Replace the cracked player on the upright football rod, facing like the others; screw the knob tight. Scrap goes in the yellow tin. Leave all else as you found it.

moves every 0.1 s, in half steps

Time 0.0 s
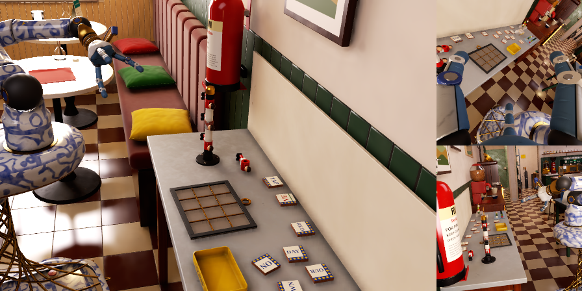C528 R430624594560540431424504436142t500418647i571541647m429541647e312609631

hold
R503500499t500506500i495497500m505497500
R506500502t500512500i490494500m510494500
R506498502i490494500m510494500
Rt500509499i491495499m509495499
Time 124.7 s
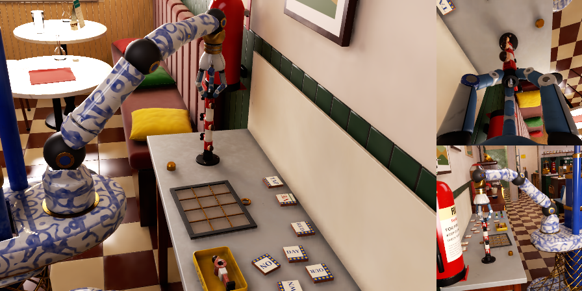C528 R503645619499600507415495552023t500481646i518510646m483510646e457594550

R500510500
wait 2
Rt500507497i489494495m510496496
R500500500t500502499i496498499m504498499
Rt500499500i501500500m499500500
Rt500499500i501500500m499501500
Rt500498500i501501500m498501500
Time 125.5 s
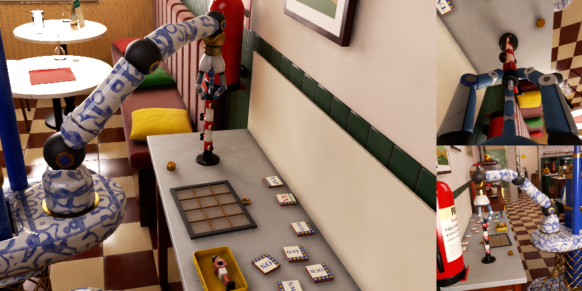C528 R503646619499600507415495552027t500480646i520511647m482511647e457594549

R500498500t500498500i502501500m498501500
R500480500t500494500i505503500m495503500
R498460499501500498500t500489500i509505499m491505499
R493450495503498495500t500484500i513508499m487508499
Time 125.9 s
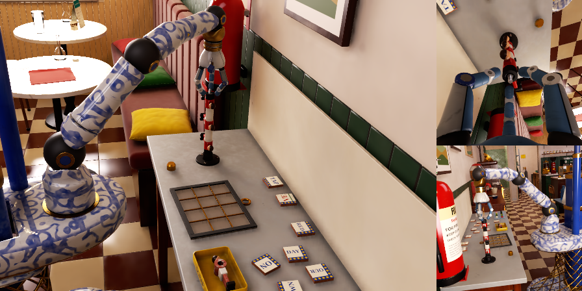C528 R503641619500600508415496552041t500471646i525514647m476514647e457594550

R484454491506494492500t500484500i513508500m486508500
R471480482510490485500e458454444
R460512477513484477500i505503500e434438420
R452528471517482473500
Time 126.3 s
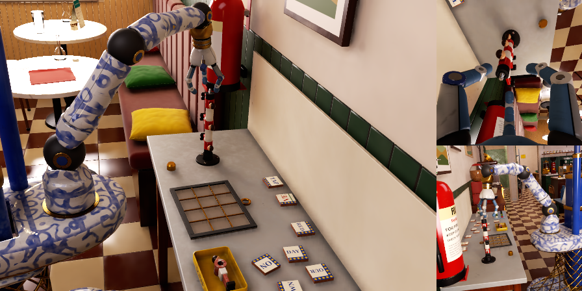C528 R497639616511598516410503544067t500458646i536521647m464521647e448585540

R449532472517482473500
R446536470515480474500
R442540467513478475500
R438550467509474477500
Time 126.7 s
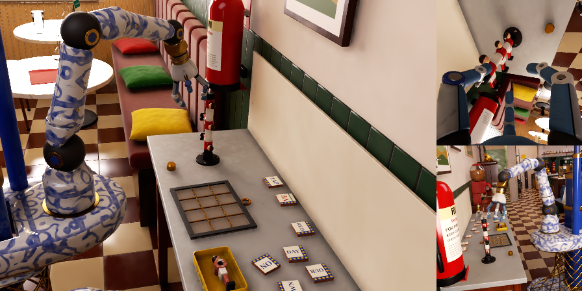C528 R486647610526592529406517531068t500458646i536521646m464521647e422574531

R438562467502472480500
R450576470493472485500
R463588477486470493500
R475592483482470502500
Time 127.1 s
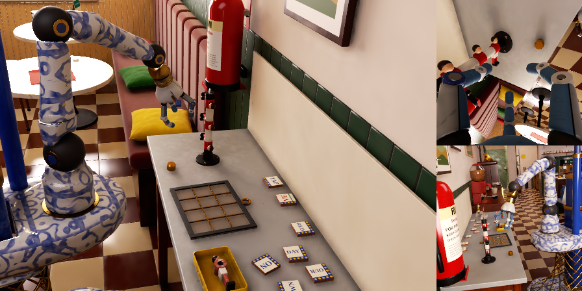C528 R476664604528591530404526510068t500458646i537521646m464521647e404572535

R482590490480472508500
R486582495478474511500
R489576495475476515500
R489572495475478515500
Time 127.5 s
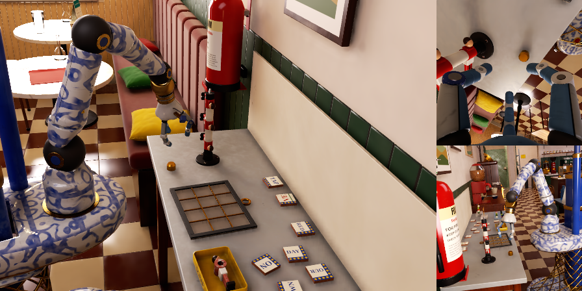C528 R473681603515597518402517488068t500458646i537521646m464521647e429575530

R489570495475478515500
R489566495477478516500
R491560496479480517500
R493546495482486512500
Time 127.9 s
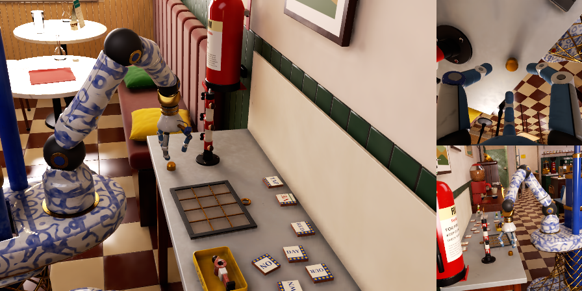C528 R471695601502600504404503472068t500458646i537521646m464521647e447584535

R494532498488490506500
R497516498495494504500
R498506499
hold
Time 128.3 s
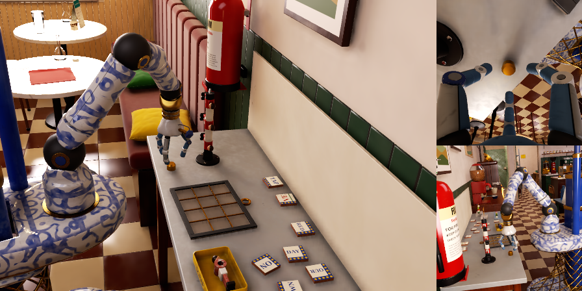C528 R470698601500600500405500468068t500458646i537521646m464521647e452587537

hold
hold
R502512501t500503500i498499500m503498500
R503526502t500508500i493496500m507496500
R504536501t500512500i490494500m510494500
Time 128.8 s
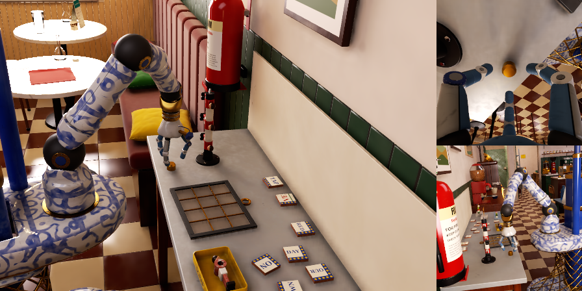C528 R471700601500600500405500468063t500461646i535520646m466520647e454588538

R500538500t500512500i490494500m511494500
R498534499t500512500i490494500m511494500
R500526500t500512500i490494500m511494500
R500514500t500502500i498499500m502499499
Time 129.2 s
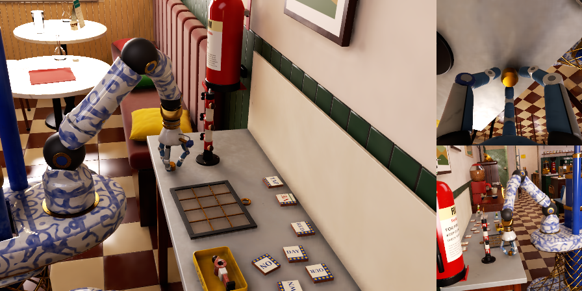C528 R471707601499600500405500468035t500476647i523513647m479513647e457591541

Rt500506498i491495497m509495496
Rt500512494i484491492m517490491
Rt500517493i479488489m521487489
Rt500513495i484491492m516490492
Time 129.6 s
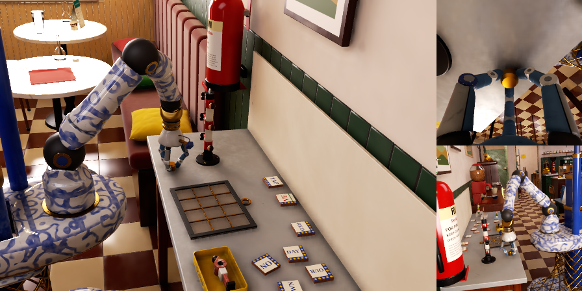C528 R471708601500600500405500468025t500479645i519510645m483510645e457592541

Rt500514494i483491491m517490491
Ri483490491
Rt500515493i482490490m518489490
hold
Ri481489490m519489490
R500496500t500516492i480489489m519489489
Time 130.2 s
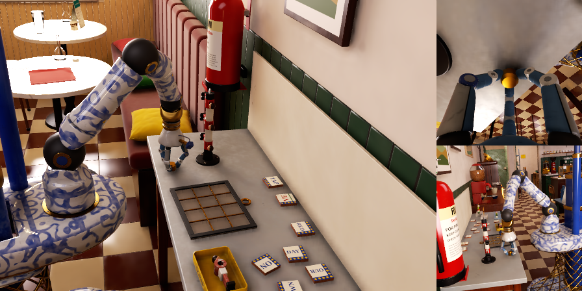C528 R471708601500600500405500468025t500480646i518510645m483510645e457592541

R500478500m520488489
R500458500t500517492i480488488m520488488
R502440501501500498500i479488488m521488488
R504426505503500495500t500518491i478487487m522487486
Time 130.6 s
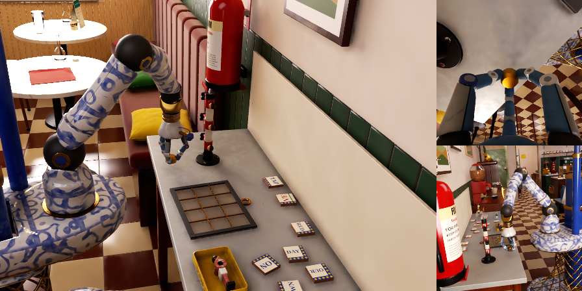C528 R471699601501600501405501468025t500480646i518510645m483510645e453588538

R510414514510496490500t500519490i476486486m523486485
R517406524516494484500
R522404528521492480500
R523404530524492480500
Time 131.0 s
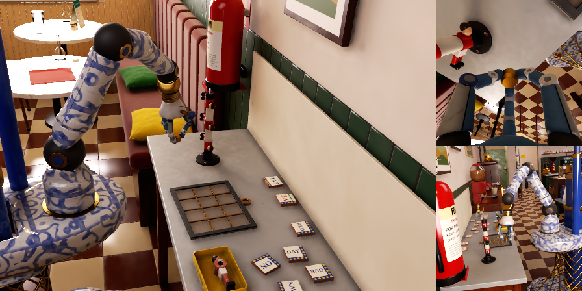C528 R475679607512598513408516465024t500480645i518510645m483510645e441580533

R524402532523492477500
R524402532522492479500
R524402532518492481500
R524404532516492484500
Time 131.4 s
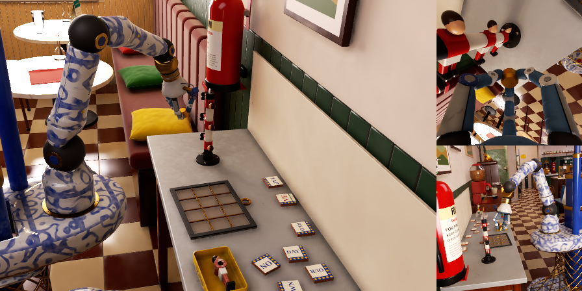C528 R480659614525593528414534463024t500480645i518511645m483510645e427575529

R526404533513492485500
R529404532508492488500
R538410529502492494500
R550422523494492501500
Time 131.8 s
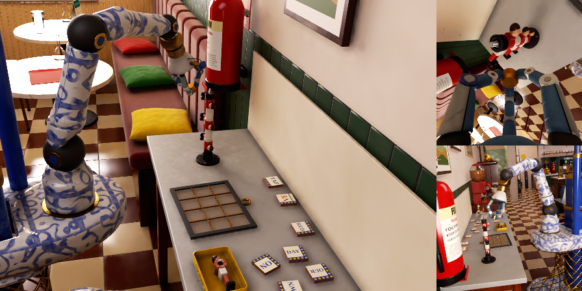C528 R487639620529590533418541460024t500480645i518511645m483510645e427575529

R554450510486492510500
R549476503476494517500
R544492499472498522500
R539496500471498521500
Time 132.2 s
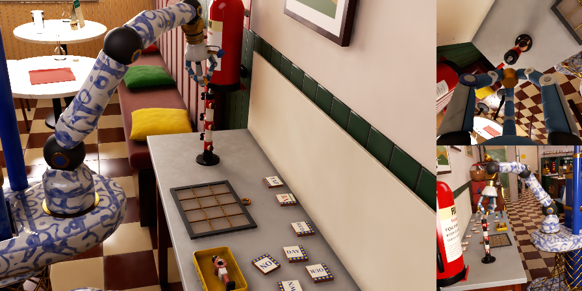C528 R497634620516597519415523452024t500480645i518511645m483510645e447584536

R534496500474498521500
R529496501475498519500
R523496499480498515500
R514498500486498510500
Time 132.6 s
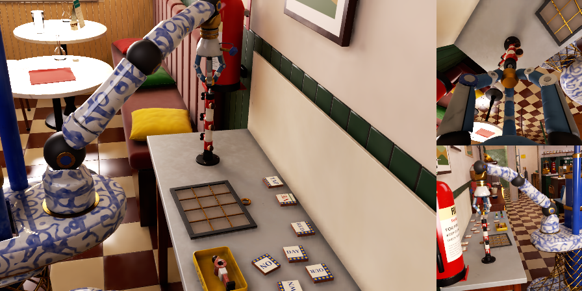C528 R502633620503600503415504448024t500480645i518511645m483510645e457596552

R506498499492500504500
hold
hold
hold
hold
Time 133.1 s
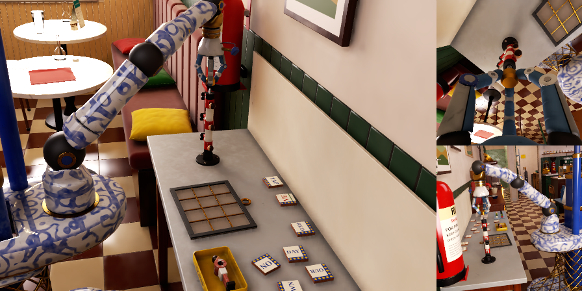C528 R503633620502600500414502448024t500480645i518511645m483510645e458598557

R500512500499500502500
R500524500499500504500
R500528500
R500524500
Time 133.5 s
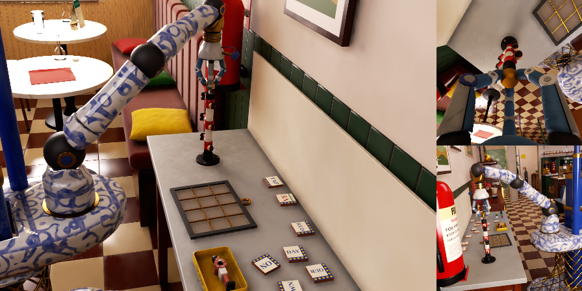C528 R503637620500600500414500448024t500480645i518510645m483510645e459599555

R499520497
R501516498
R500508500
hold
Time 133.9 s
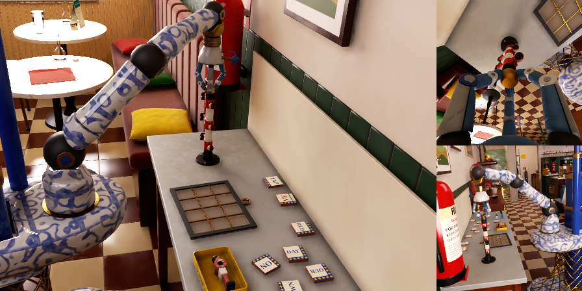C528 R503640620500600500414500448024t500480645i518510645m483510645e460598554

hold
R500502500500542500500
R500504500500586500500
R500504500499606502500
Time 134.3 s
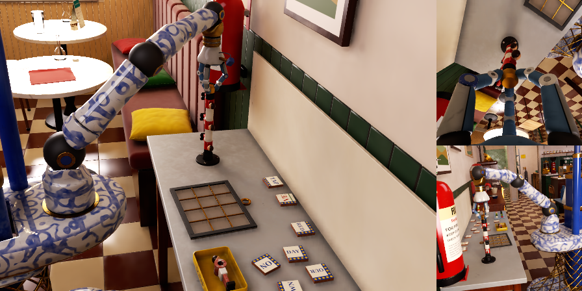C528 R503641620500600500401500484024t500480645i518510645m483510645e459598554

R500502500499608502500
R500502500499608502500
R498502499500610500500
R498502499499610502500e493496503
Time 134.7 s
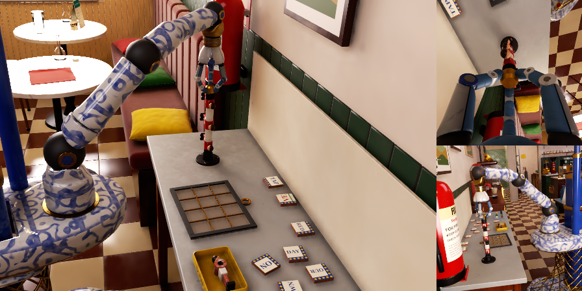C528 R503641620501600500418500558024t500480645i518510645m483510645e456596555

R498502499499608502500
R498502499499608502500
R497502501500610500500
R497502501500610500500i478486486m524486485
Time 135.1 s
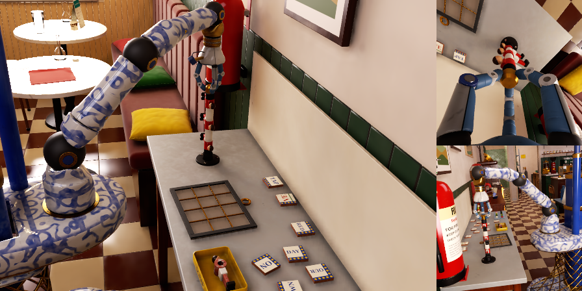C528 R503641620501600500482500598024t500480645i517510645m483510645e454595557

R497502501499608502500
R497502501501608503500
R497502501502608501500
R496502502500608500500
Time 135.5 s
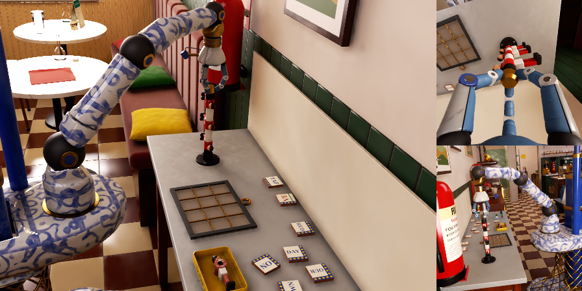C528 R503641619500600500555500583024t500480645i518510645m483510645e452594558

R496502502499608502500
R496502502499608502500
R496502502500610500500
R497502505500610500500
